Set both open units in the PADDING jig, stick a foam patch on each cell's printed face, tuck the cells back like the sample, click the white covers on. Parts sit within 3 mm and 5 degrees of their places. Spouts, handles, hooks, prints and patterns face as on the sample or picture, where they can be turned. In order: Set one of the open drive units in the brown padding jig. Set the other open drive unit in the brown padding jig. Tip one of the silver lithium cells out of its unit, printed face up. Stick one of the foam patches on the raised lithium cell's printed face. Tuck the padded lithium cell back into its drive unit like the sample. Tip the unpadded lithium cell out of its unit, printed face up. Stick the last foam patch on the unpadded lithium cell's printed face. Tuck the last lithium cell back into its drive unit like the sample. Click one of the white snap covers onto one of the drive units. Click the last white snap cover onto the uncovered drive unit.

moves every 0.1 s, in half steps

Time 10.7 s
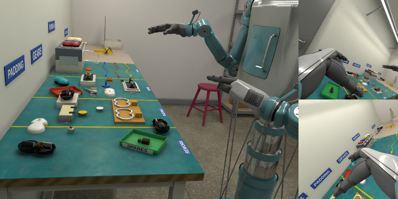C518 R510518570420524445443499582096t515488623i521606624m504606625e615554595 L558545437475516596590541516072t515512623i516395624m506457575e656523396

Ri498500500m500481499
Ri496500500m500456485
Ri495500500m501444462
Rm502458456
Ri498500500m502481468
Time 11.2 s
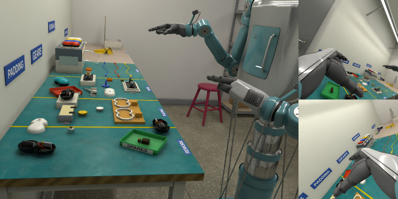C518 R510518570420525445443499582073t515488623i517605624m505548592e615554595 L558545437475516596590541516072t515512623i516395624m506456574e656523396

hold
Rm501498493
Rm500500495
R500498500 L500504500
Re489510501 L500512500e500510500
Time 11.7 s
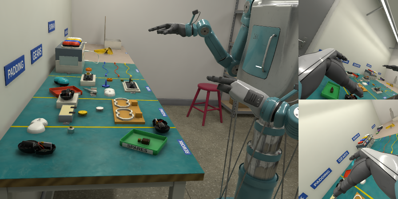C518 R510518570420524445443499582072t515488623i516605624m506544574e615554594 L558545437475516596590542516072t515512623i516395624m506456574e656524396

R500498500e478520504 L500522500e500522500
Re472528504 L500530500e501528498
Re470528503 L498530499e499528498
R500500500e472524502 L500526500e498526499
R500502500e480518503 L500518500e500520500
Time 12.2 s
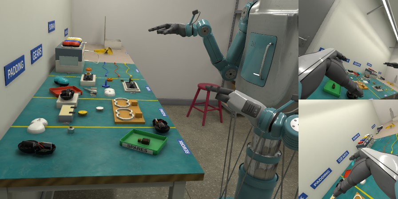C518 R510518570420525445443499582072t515488623i516605624m506544574e609560595 L558553437475516596590541516072t515512623i516395624m506456574e656530396

Re489510501
hold
R500500500
hold
L500502500
hold
R499504496t500504501i499496501
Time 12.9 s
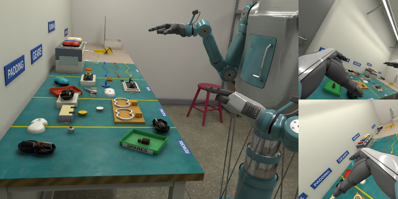C518 R510518570420524445443499582072t515488623i516605624m506544574e607562595 L558553437475516596590542516072t515512623i516395624m506456574e656531396

R497510489502496499500t500510501i499491501
R490520476506490495500t500511501i500489501
R482534457511482491500t500513500i500487500
R477546437514476488500t500512500i500489500
R477556424517470486500t500505501i500495501m500500499
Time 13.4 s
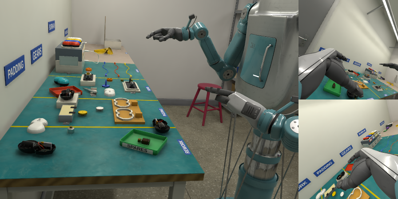C518 R506527559431535437432497573045t515505624i515588625m506544574e605561596 L558553437475516596590541516072t515512623i516395624m506456574e656531396

R479562417519466487500t500502500i500498500m500499500e475488515
R482566415518466489500t500503500i500497500m500499500e471488514
R486568414519466487500t500509500i500491500m500500499e471488508
R492568414520464489500t500513499i501488499m500500497e468490503
R499568414520462489500t500499500i500501500m500501500e468490501
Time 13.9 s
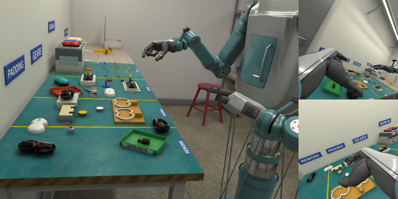C518 R504543538455552427414495550033t515513625i515579625m506543573e597558598 L558553437475516596590542516072t515512623i516395624m506456574e656531396

R504574416520462489500t500495500i500506500e470490497
R508574419519462491500e470488495
R513576420519462493500m500500501e471490493
R518578424519462493500
R524580428521462494500
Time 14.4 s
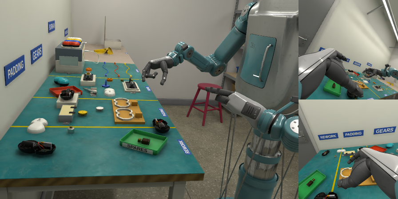C518 R508566515488569429401496513041t515508625i515585625m506544574e589556596 L558553437475516596590541516072t515512623i516395624m506456574e656531396

R527580431521462494500
R530582434520462496500
R529580438518466497500
R524570440513476498500
R518554447509484498500
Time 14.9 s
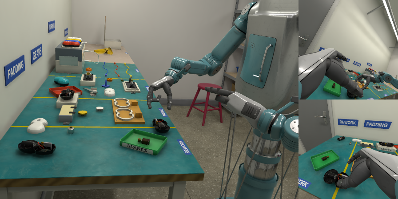C518 R516587498509579440401500484041t515508625i515585625m506544574e583554588 L558553437475516596590541516072t515512623i516395624m506456574e656531396

R510536459
R503518476
R501508490
hold
hold
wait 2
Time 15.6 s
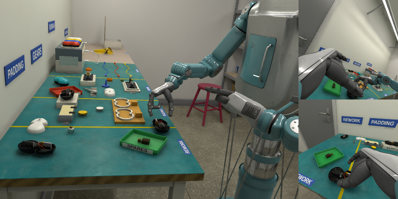C518 R517591494511580441402500483041t515508625i515585625m506544574e582555583 L558553437475516596590541516072t515512623i516395624m506456574e656531396

R501512496
R503526490
R504538487
R502540486500502500500
R502534488
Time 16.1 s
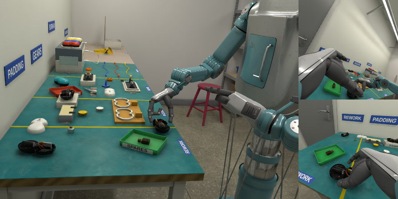C518 R518597492511580441402500483041t515508625i515585625m506544574e584556580 L558553437475516596590541516072t515512623i516395624m506456574e656531396

R502522492
R501510496
hold
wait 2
Rt500505500i500495500
Rt500511500i500489500
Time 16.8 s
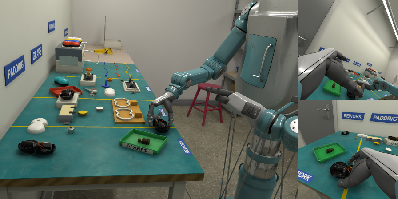C518 R518601490510580441401500483040t515509625i515584625m506544574e584557578 L558553437475516596590541516072t515512623i516395624m506456574e656531396

Rt500511500i500488500
Rt500510500i500488500
Rt500509500i500495500
Rt500499499
Rt501503499i501493499m500500498
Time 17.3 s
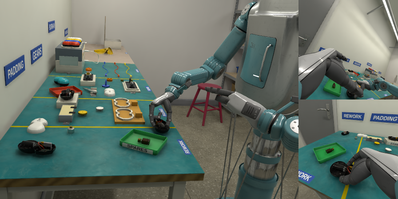C518 R518601490510580441401500483024t515519625i515574626m506544574e584557578 L558553437475516596590541516072t515512623i516395624m506456574e656531396

Rt501505499i501490498m500500497
Rt500504500i500495499m500500497
Rt500507499i500494499m500500497
Rt500508499m500500497
Rm500500497
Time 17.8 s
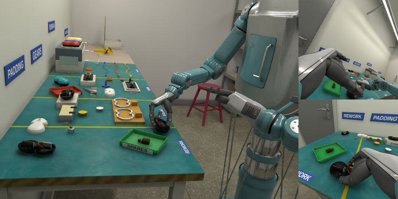C518 R518601490510580441401500483024t515518624i515571625m506544569e584557578 L558553437475516596590541516072t515512623i516395624m506456574e656531396

hold
R500498500t501507499m500500497
R500490500
R500478500e493496510
R500458500
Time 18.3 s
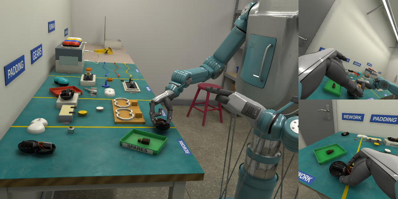C518 R518597490510580441401500484023t515519624i515571625m506544566e584556579 L558553437475516596590541516072t515512623i516395624m506456574e656531396

R500440500
R500430500
R500432500i501493499m500501499
R500448500t500508499i501491498
R500468500t500509499i501490498m500501498
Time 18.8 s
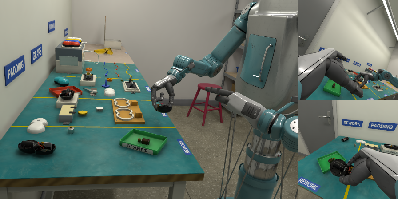C518 R518582490510580441401500484023t515519624i515571625m506545565e581555581 L558553437475516596590541516072t515512623i516395624m506456574e656531396

R500486500t500511499i501489498
Rt501512498i502488498m500500498
Rt501513497i502487497
hold
hold
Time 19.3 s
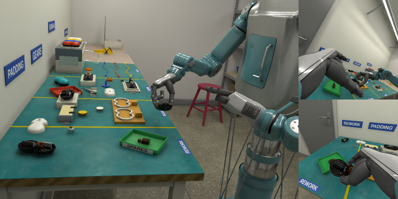C518 R518581490510580441401500484023t515520624i515570625m506545563e581554581 L558553437475516596590541516072t515512623i516395624m506456574e656531396

Rt501513498 B503500501
B513501502
R498500499 B526503504
B539504506
B549505507
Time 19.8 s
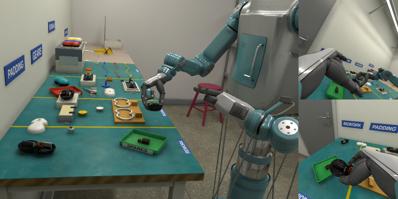C518 R508581487511580441402500482023t515519624i515570625m506545563e570554578 L549553434474516595589542517072t515512623i516395624m506456574e647531394

Rt501511498i501490498 B555505508
Rt501507499i501494499 B559505509
Rt501506499i501495499m500500501 B559506510
B556506509
Rm500500502 B550505508
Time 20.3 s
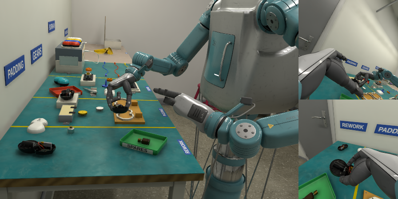C518 R475581474513580441402500479023t515519624i515571625m506545564e536554569 L517553422471516594589541521072t515512623i516395624m506456574e620531387

B540504506
B528503505
B515501503
hold
hold
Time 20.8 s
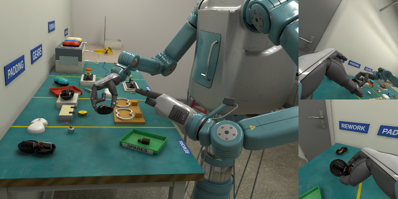C518 R465581469514580441403500477023t515519624i515571625m506545565e522554564 L508553419469516594588541522072t515512623i516395624m506456574e608531384

hold
hold
hold
hold
hold
R504500507500494500500
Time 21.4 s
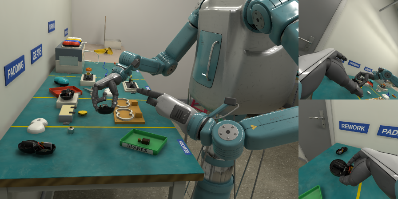C518 R465581470514580441403500477023t515519624i515571625m506545565e522554564 L508553419469516594588542522072t515512623i516395624m506456574e609531384

R507500517500486500500
R514500529500472500500
R520500544500458500500
R525500556500448500500i500493499
R530500561501442498500t501508499i501492498
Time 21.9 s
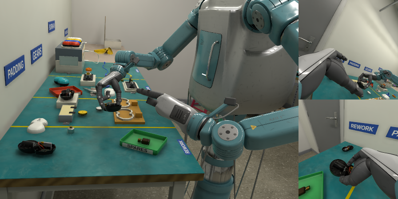C518 R470581479530580448413500450023t515519624i515571625m506545565e517548577 L508553419469516594588541522072t515512623i516395624m506456574e609531384

R531500564501440498500t501509499i501491498m500500499
R531498564498438499500t501510499i501489498m500500498
R533498564498438499500t501512498
R533498564498438499500t501513498i501487497
R534498562500438500500
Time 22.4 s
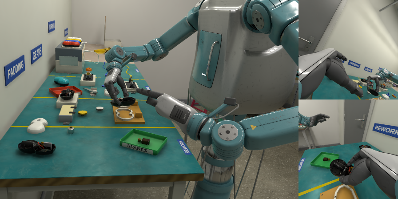C518 R480581496552580471452500412023t515520624i515570625m506545563e512540586 L508553419469516594588542522072t515512623i516395624m506456574e609531384

R536498561501438498500i502487497
R536500561501436498500
R536500563501436498500
R536500561500438500500
R535500558502438501500
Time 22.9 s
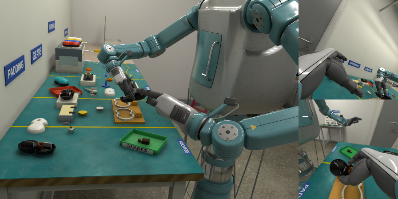C518 R489581514560580503506499400023t515520624i515570625m506545563e508537585 L508553419469516594588541522072t515512623i516395624m506456574e609531384

R524500553502438501500
R512500545502436499500
R495500536501436498500
R481500528501438498500e457462441
R474500524502438501500e452448438
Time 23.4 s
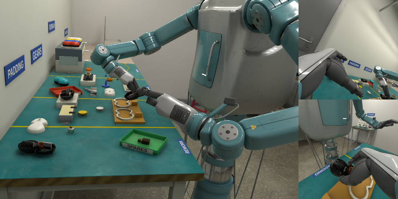C518 R491581525551580531554499416023t515520624i515570625m506545563e500531575 L508553419469516594588541522072t515512623i516395624m506456574e609532384

R470498522502438501500e459446435
R473498521500438500500e467450436
R472498523500440500500e474452440
R472500523501440502500e481458446
R472500523501438502500e487466454
